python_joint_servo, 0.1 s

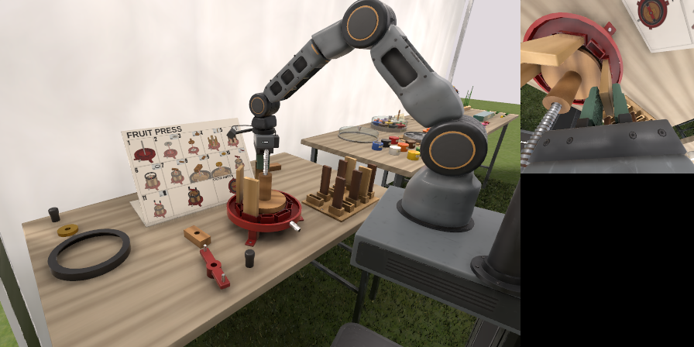R joints 1 37 96 0 47 -42, 547 -6 171, 0 0 -100, 65 -76 0, 19. Torso joints 519. Base. Camera 58 719 500, 52 -76 -38, -82 -58 3
arm.servo_j([0.012, 0.644, 1.678, 0.001, 0.820, -0.726])
arm.gripper.move(0.019)
torso.move(0.519)
base.move(0.000, 0.000, 0.000)

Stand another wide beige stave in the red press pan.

arm.gripper.move(0.024)
